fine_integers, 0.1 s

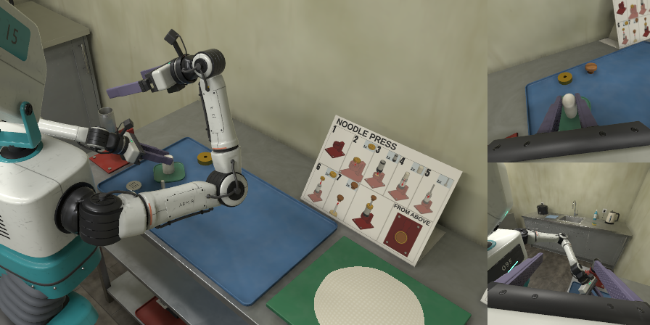R 387 -60 1282, -7 91 -40, 100 3 -9, 128. L 602 27 872, 67 -47 -57, -57 -82 0, 33. Base. Camera -464 -866 1880, 70 39 -60, 48 -88 0
38700,-5966,128224,-15005,-14636,-8840,12800,60171,2707,87213,24405,-7630,12805,3260,0,0,0

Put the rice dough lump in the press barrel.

38689,-5965,128230,-15004,-14637,-8840,12800,60150,3479,89957,24543,-7384,12902,3011,2,-3,-1
